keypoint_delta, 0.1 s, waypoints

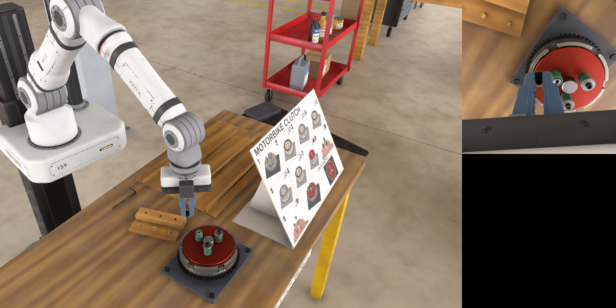R -88 658 701, -1 100 1, 99 0 13, 8. Base. Camera 803, 2 57 82, 100 -3 0

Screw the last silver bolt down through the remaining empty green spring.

R520505482511501494491500507
